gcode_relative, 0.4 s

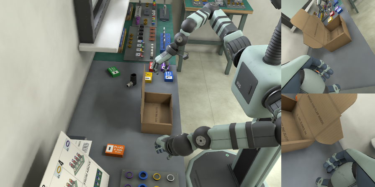R 426 -300 130, 0 0 -100, 99 16 0, 25, tips 13 21 104, 17 58 105, 4 58 105, -10 58 102. L 504 215 128, -1 -1 -100, -33 94 0, 24, tips 13 -21 104, 17 -58 105, 4 -58 105, -10 -58 102. Base. Camera 700 781 936, -12 -75 -66, -99 13 3

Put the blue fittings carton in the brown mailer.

T1 G91 G1 X-11.8 Y-17.0 Z-4.3 A0.0 B0.1 C-3.0 S28.9
T1 M100 (thumb) 0.1 -3.6 -0.1
T1 M100 (index) -0.5 3.5 0.1
T1 M100 (middle) 0.0 4.1 -0.1
T1 M100 (ring) 0.0 3.9 0.0
T2 G91 G1 X-0.2 Y0.2 Z0.1 A0.0 B0.0 C0.0 S25.0
